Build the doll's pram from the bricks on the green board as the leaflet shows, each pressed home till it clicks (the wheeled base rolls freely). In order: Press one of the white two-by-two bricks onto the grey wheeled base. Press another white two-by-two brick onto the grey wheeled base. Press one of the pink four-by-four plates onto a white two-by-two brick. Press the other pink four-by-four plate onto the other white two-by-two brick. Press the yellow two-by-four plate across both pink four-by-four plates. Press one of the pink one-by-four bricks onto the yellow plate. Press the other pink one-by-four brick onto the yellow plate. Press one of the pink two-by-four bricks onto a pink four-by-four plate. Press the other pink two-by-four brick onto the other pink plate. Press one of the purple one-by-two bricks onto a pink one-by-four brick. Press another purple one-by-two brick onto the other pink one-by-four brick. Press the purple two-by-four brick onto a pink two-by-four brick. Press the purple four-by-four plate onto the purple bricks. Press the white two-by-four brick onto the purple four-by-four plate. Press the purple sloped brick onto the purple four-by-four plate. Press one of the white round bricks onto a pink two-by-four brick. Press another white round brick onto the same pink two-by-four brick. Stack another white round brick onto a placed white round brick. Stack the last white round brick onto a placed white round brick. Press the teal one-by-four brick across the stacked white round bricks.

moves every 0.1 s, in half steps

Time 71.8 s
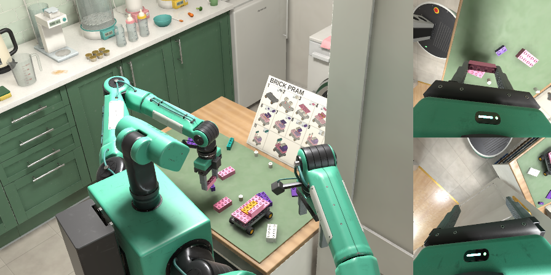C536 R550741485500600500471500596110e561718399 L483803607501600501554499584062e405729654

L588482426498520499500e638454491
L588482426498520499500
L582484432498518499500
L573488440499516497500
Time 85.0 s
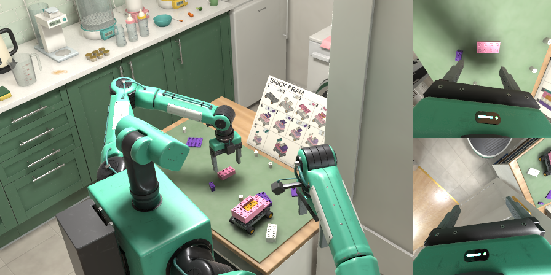C536 R550741485500600500471500596110e561718399 L496806637501600499588500548086e406733655

L490538545503474499500
L495538520500488500500
L499530506
L500516500
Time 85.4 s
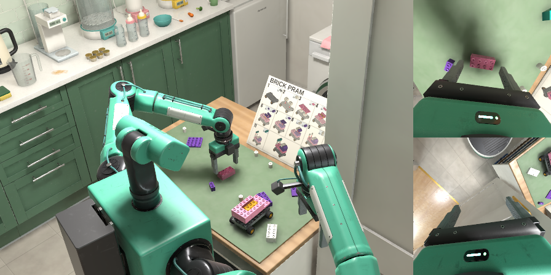C536 R550741486500600500471500596110e561717399 L495814644500600500581500559086e405736656

L499506497
hold
hold
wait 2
L499498497
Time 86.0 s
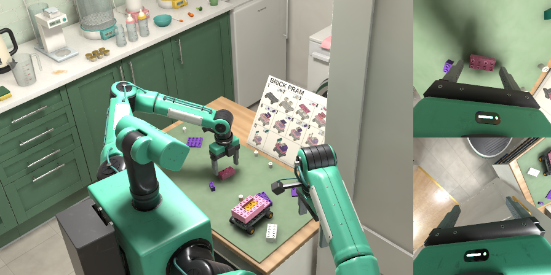C536 R550741485500600500471500596110e561717399 L495815644501600500581500559086e406737656

hold
hold
hold
L498510499
L498522499501500498500
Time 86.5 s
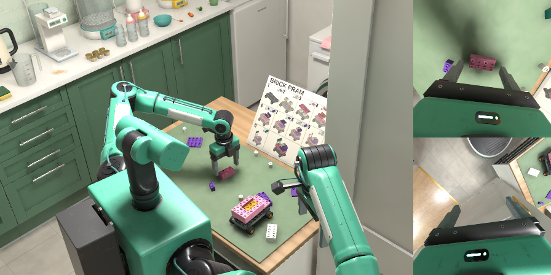C536 R550741485500600500471500596110e561717399 L495816643501600500581500559086e406737656

L498522499
L498518499
L498512499
L499506497500498500460
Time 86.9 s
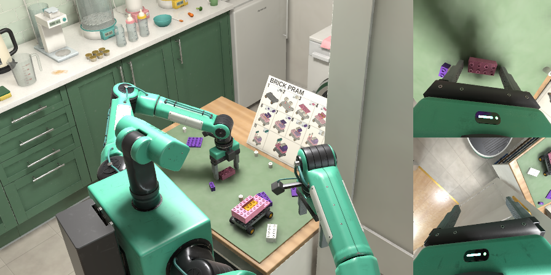C536 R550741485500600500471500596110e561717399 L495821644501600500581499559086e406739656

L499502497500500500460
L498500499500500500460
L498500499500500500490
L498500499500500500490
L498502499500500500490
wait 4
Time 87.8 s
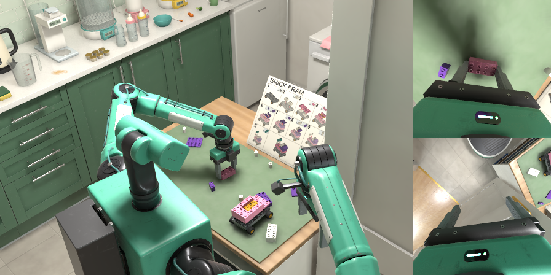C536 R550741485500600500471500596110e561717399 L495821643501600500580499559062e407739656

L499480497500498500500e505488499
L503458490500492500500e504480498
L514448471501476498500e513478498
L522452453502458501500e531476499
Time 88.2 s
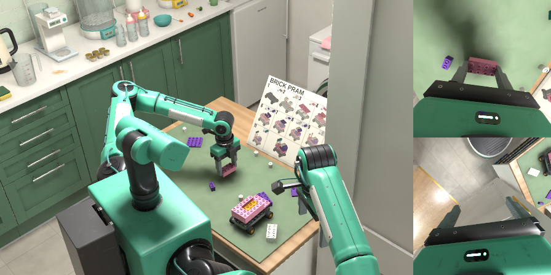C536 R550741486500600500471500596110e561718399 L497814641502600500575499566062e407736656

L533458438500446500500e549476498
L537466431500440500500e555474497
L538470429500436500500e560476495
L536470428498434499500e562474492
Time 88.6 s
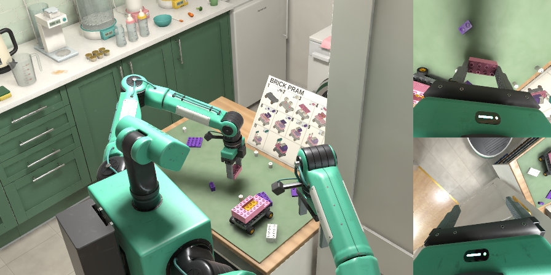C536 R550741485500600500471500596110e561717399 L505807627501600501539498592062e418730655

L536470428498436499500
L536470428500436500500
L538470429500436500500
L538470429498436499500e566468478
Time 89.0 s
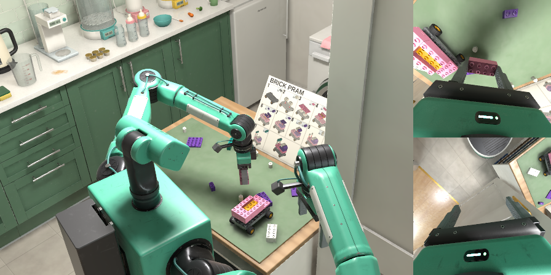C536 R550741485500600500471500596110e561717399 L513800611501600501492499600062e432724652

L535474430498434499500e565466475
L534478432500436500500e566470473
L532484435500442500500e564478472
L530492443498448499500e557484473
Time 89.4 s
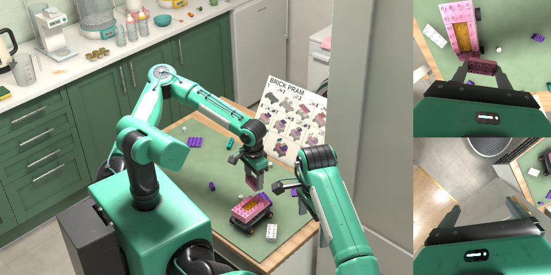C536 R550741485500600500471500596110e561717399 L521796596501600501447499585062e446717646

L522504457499460497500
L512516470501472498500
L503518486500484500500
L500514496
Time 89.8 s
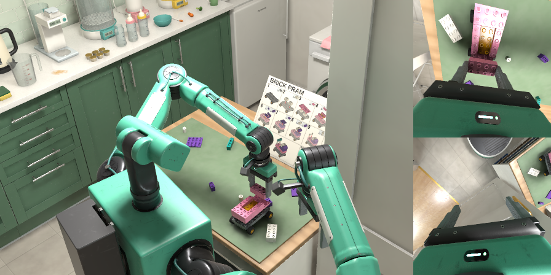C536 R550741485500600500471500596110e561718399 L525798589501600501429500571062e454716642

hold
hold
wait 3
L497500501
L496500502
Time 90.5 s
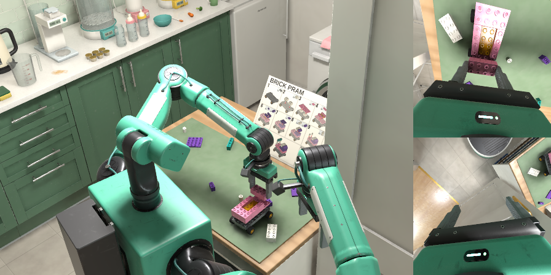C536 R550741485500600500471500596110e561718399 L525799589501600501429500571062e454717642

hold
hold
hold
L497510498
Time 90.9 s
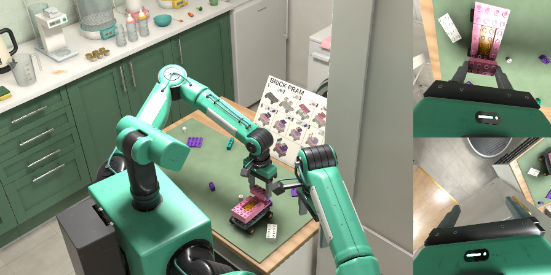C536 R550741485500600500471500596110e561718399 L525800589501600501429500571062e454717642

L497520498499500497500
L497522498
L497516498
L497512498
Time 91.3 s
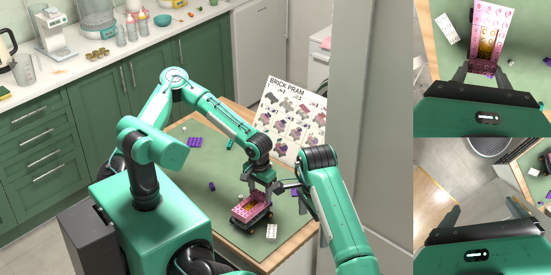C536 R550741485500600500471500596110e561718399 L525804589502600501429501571062e455719643

L497510498
L496508500
L497508501
L497512501
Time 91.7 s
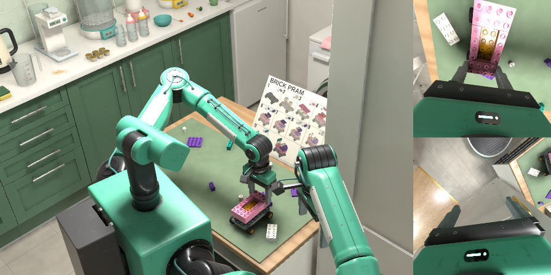C536 R550741485500600500471500596110e561717399 L525806589502600501429501571062e455720643

L497518501
L496520502499500502500
L496524502
hold
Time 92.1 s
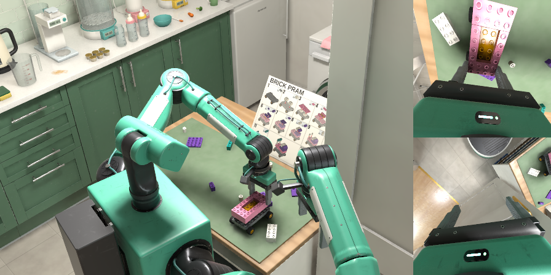C536 R550741485500600500471500596110e561717399 L525807589502600500429501571062e455721643

hold
L497510501500500500500
L497500501500500500510e501494498
L497498501
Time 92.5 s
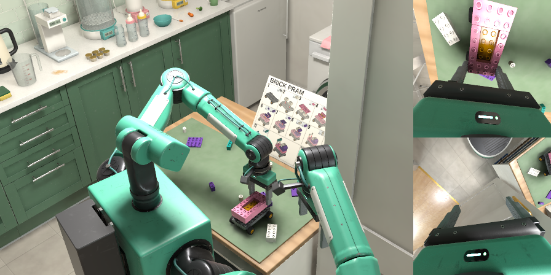C536 R550741485500600500471500596110e561718399 L525807589502600500429501571072e455720643

hold
hold
L497492498
L498478499
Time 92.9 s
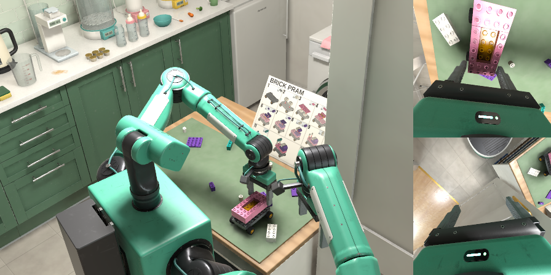C536 R550741485500600500471500596110e561717398 L524806588502600500429501571072e455720643

L496462502
L483448513500504500500
L465444526500510500482
L443462544500518500500e423492525
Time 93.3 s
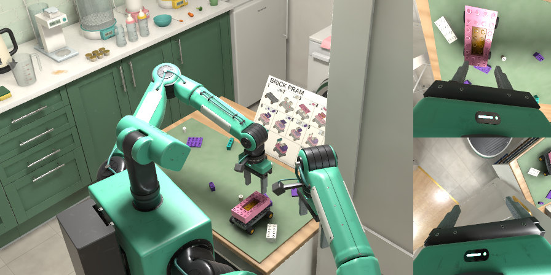C536 R550741485500600500471500596110e561717398 L520795592502600500433501574054e448716645

L427488560500524500500e405508533
L420506565500526500500e401522533
L420514565500524500500e399528528
L423522562500524500500e403532521
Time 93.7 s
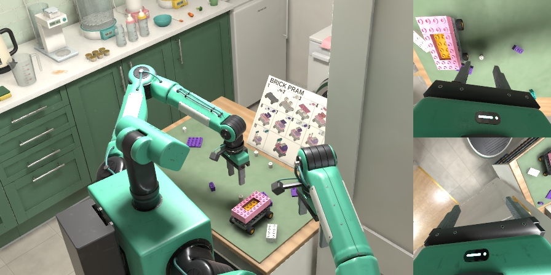C536 R550741485500600500471500596110e561717398 L503797607503600500448501586054e426720652

L424530560502524501500
L424534560502524501500
L426536557499524502500
L435538550499520502500
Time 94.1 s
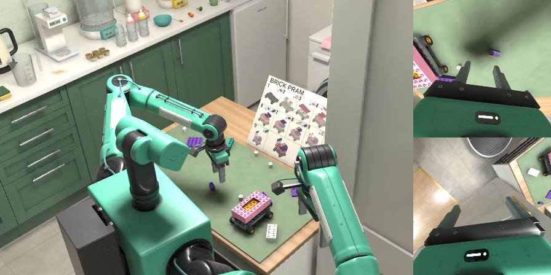C536 R550741485500600500471500596110e561718399 L487805620502600500465501594054e404729654

L446542543502516501500
L468542528502510501500e469520498
L487540511502504501500
L497528501
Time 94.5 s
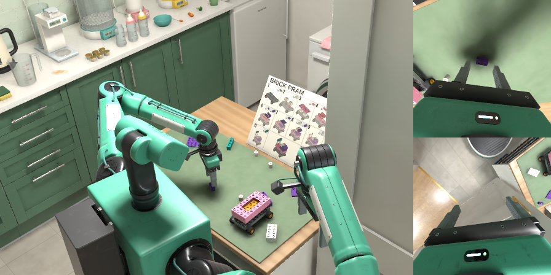C536 R550741485500600500471500596110e561717399 L481814625501600500471500596054e396735654

L498516499
L498506499e501512503
Le499508502
hold
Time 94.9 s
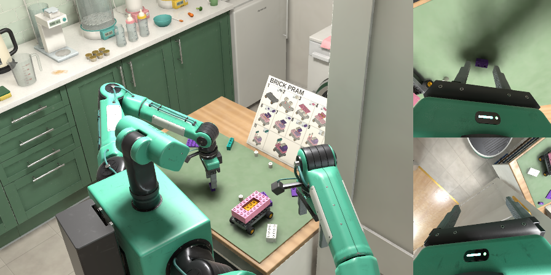C536 R550741485500600500471500596110e561718399 L481816625501600501470500596054e396737654

hold
L498498499500502500500
L498498499
L498504499
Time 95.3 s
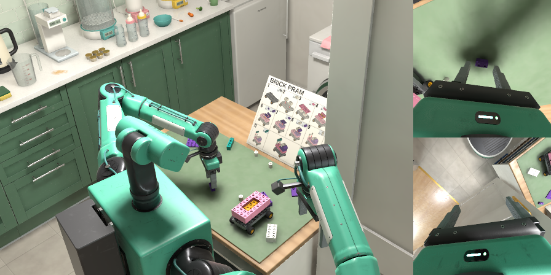C536 R550741485500600500471500596110e561718399 L481816625501600501471500596054e396737654

L499514497
L499522497
L498520499
L500514500
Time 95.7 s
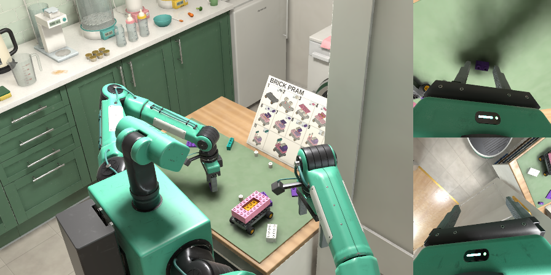C536 R550741486500600500471500596110e561718399 L481820625501600501471500596054e397738655

L498508499
L498504499500502500460
L498502499500502500460
L499500497500500500460
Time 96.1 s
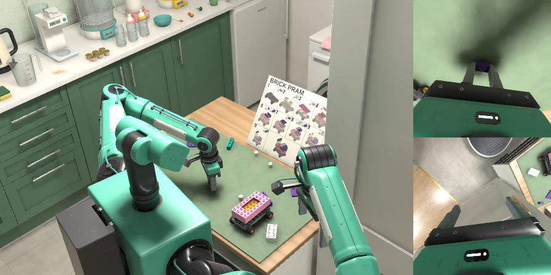C536 R550741485500600500471500596110e561718399 L481821625501600501472500596030e397738655

L499498497500500500490
L498498499501500498490
L498500499501500498490
L498502499
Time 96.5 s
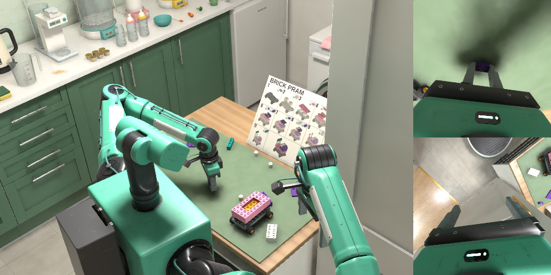C536 R550741485500600500471500596110e561718399 L481821625502600501472500596030e397738655

hold
hold
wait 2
L499480497500502500500
L503460490500506500500
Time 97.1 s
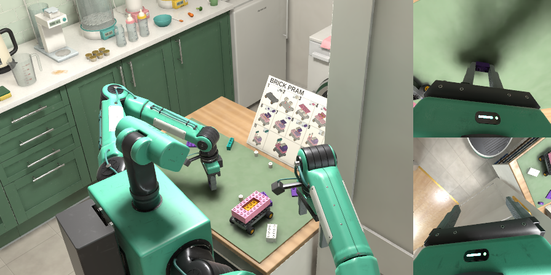C536 R550741486500600500471500596110e561718399 L482819625502600501473500596030e397738655

L516448472500516500500
L531448453500528500500e552464502
L544454435500538500500
L552460424500544500500
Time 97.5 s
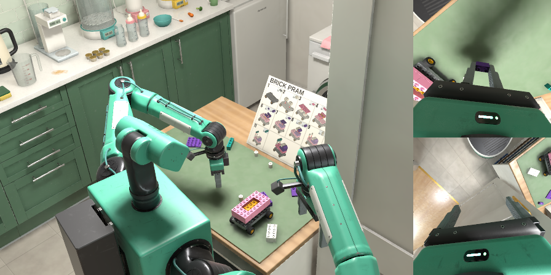C536 R550741485500600500471500596110e561718399 L489808614502600501496499600030e406732655

L553462420499546502500
L553462420498546499500e599462487
L552462421498548499500
L552462421498548499500
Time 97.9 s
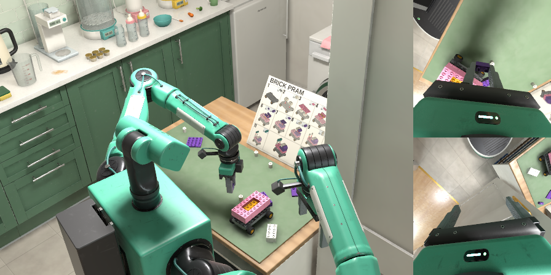C536 R550741485500600500471500596110e561717399 L501800596501600500532500595030e427723653

L553468420498546499500
L553476420500546500500e599476467
L550482425500546500500e591478465
L546488432499540497500
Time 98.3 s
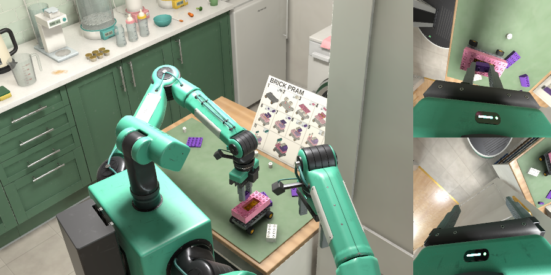C536 R550741485500600500471500596110e561717399 L513795579501600500562500579030e448718645

L531504449498530499500
L519516467498520499500
L509518484
L503514495501504498500
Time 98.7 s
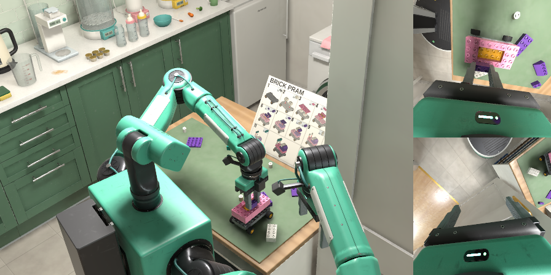C536 R550741485500600500471500596110e561717399 L517798573501600499571500570030e458720641

hold
hold
hold
L497502501498498499500
L497508501498496499500
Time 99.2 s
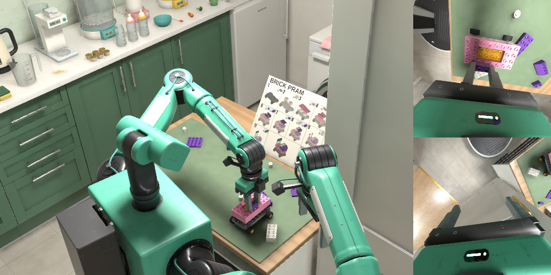C536 R550741485500600500471500596110e561717398 L518799572502600499572499570030e459721641

L497508501
L497506501
L497506501
L497506501
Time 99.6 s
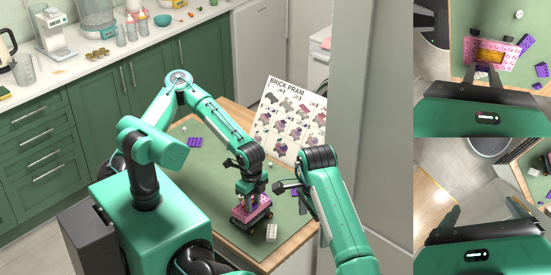C536 R550741485500600500471500596110e561717399 L518801573502600499571500571030e459722642

L497506501
L497508501
L497510501
L497508501
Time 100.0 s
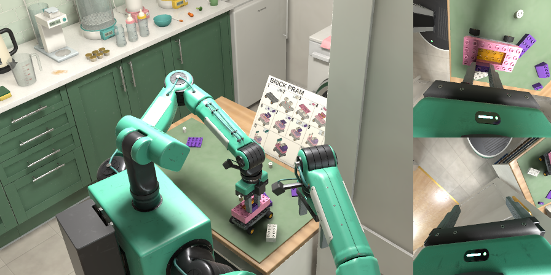C536 R550741485500600500471500596110e561717399 L518802573502600499571499571030e459722642

L497508501499500502500
hold
hold
hold
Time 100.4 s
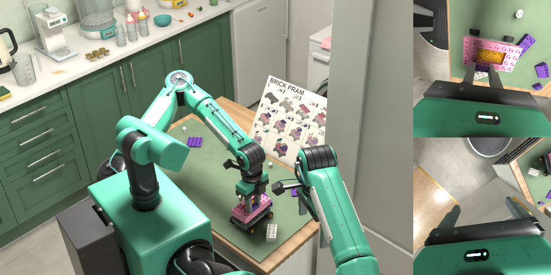C536 R550741485500600500471500596110e561717399 L518802573502600499571499571030e459722642

hold
L496502500
L496498500500500500510
hold
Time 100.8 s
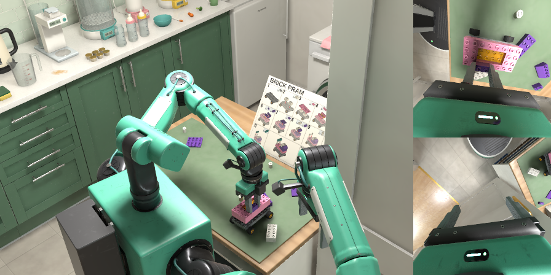C536 R550741485500600500471500596110e561718399 L518802573502600499571499571030e459722642

hold
hold
L497494501
L497478501e498488496
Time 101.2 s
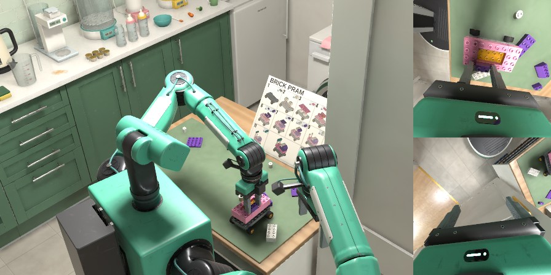C536 R550741485500600500471500596110e561717399 L518801573502600499571499571040e459722642

L502460501500498500500e493476496
L517446510500492500500e495474493
L537446519500484500514e500478491
L565468532500476500500e519494488
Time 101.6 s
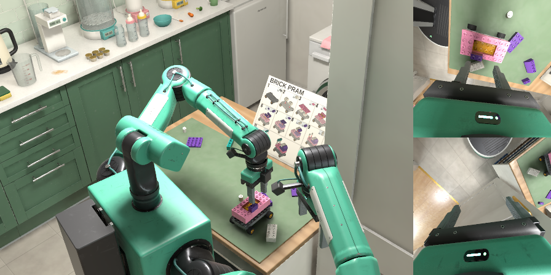C536 R550741485500600500471500596110e561718399 L524790576502600499564499577054e458716640

L585496541500470500500e534508485
L590516544500466500500e542518483
L590526544500466500500e545524482
L588530543501466498500e547526478
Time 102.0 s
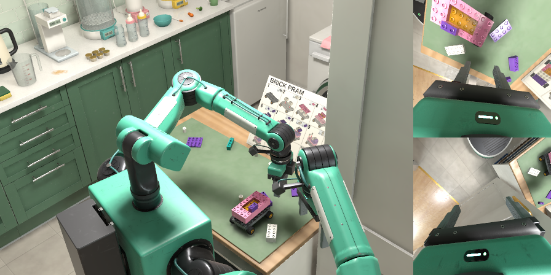C536 R550741485500600500471500596110e561717399 L544794585501600499543501590054e466719637

L586532542501466498500e552528474
L588530543501466498500e553532472
L588532543501468498500e555536469
L588534543501468498500e556536463
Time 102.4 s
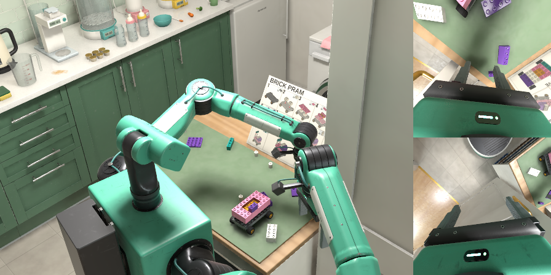C536 R550741485500600500471500596110e561717398 L563801594501600499520501598054e477726631

L586534542501468498500
L577536539501470498500
L563540531501474498500
L539542520501484498500
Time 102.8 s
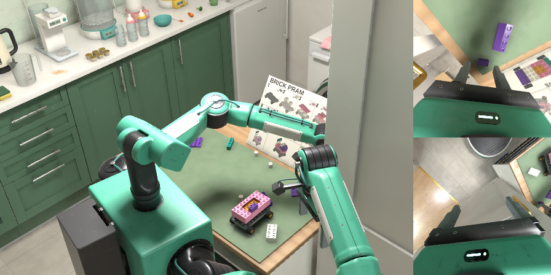C536 R550741485500600500471500596110e561717399 L579809602501600499499501600054e488735622

L517540510502494497500
L502530504e511518493
L497518501e508508493
hold
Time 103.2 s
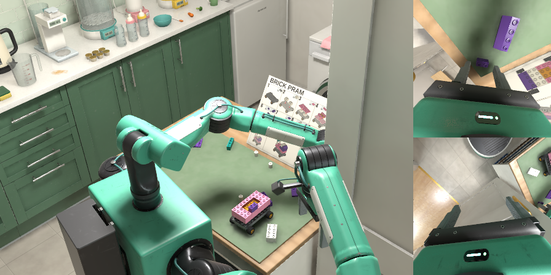C536 R550741485500600500471500596110e561717399 L581815603502600500498500600054e491738620

L497502501
hold
hold
L497510501
L497520501499500502500
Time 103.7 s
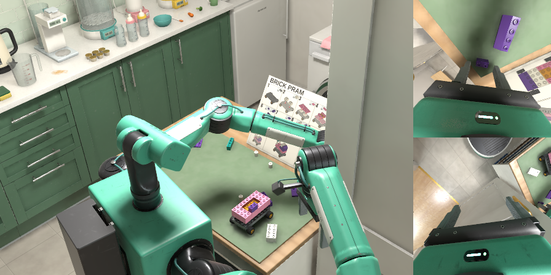C536 R550741485500600500471500596110e561717398 L581816603502600500498500600054e491739620

L497522501
L497516501
L496510500
L496504500500500500460
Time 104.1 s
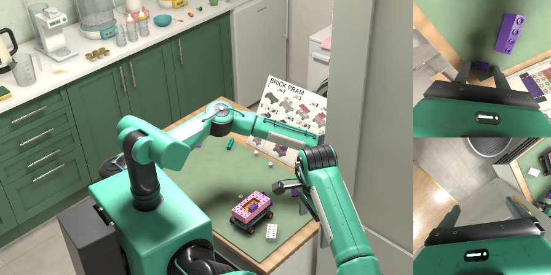C536 R550741485500600500471500596110e561717398 L581821603501600500498500600054e491742620

L497502501500500500460
L498500499501500498461
hold
L497498501
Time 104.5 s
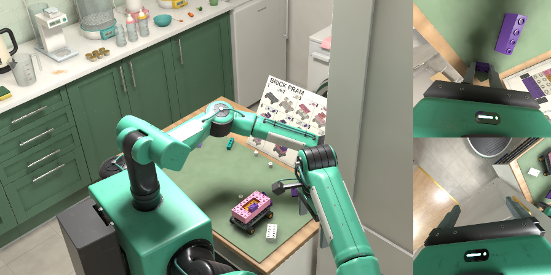C536 R550741485500600500471500596110e561717398 L581821603501600500498500600030e491742620

L497500501
L497502501
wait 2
L494480499
L488458498500502500500
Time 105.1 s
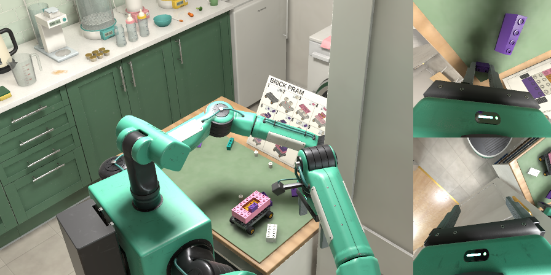C536 R550741485500600500471500596110e561717398 L581820603501600500498500600030e491742620

L464446491500510500500e476462521
L438448483500518500500e462456534
L419452477500526500500e448454542
L406458474499530502500e443460544
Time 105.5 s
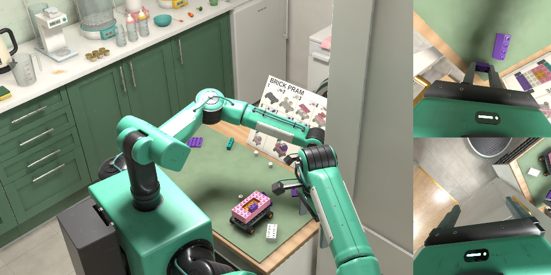C536 R550741485500600500471500596110e561717398 L570809599502600500510499599030e482732628

L403462472499530502500e441468543
L403464472499530502500e442470538
L403462472499530502500e442470534
L401462471499530502500e444476530
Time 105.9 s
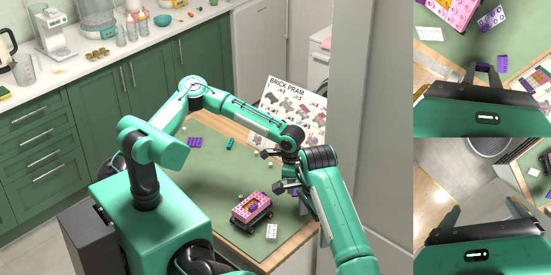C536 R550741485500600500471500596110e561717398 L549801593502600500532499595030e469724636

L399464470499530502500e443478527
L399468470499532502500e445480524
L399472470499532502500e442484525
L401478471499532502500e446488522
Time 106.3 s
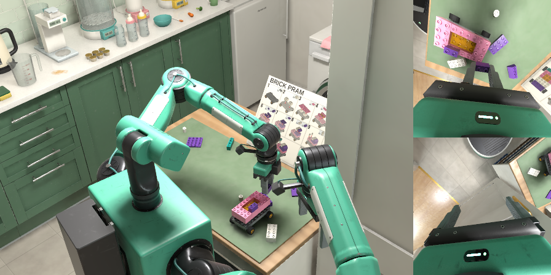C536 R550741485500600500471500596110e561718398 L528794587502600500553499585030e455719642

L407490473499530502500e452496519
L417506476499526502500e463504516
L439518482499518502500
L462526490499512502500
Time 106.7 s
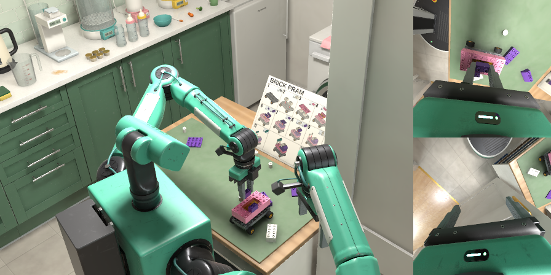C536 R550741485500600500471500596110e561717399 L511795582502600499568499573030e447719646

L480524495
L490516497500502500500
hold
hold
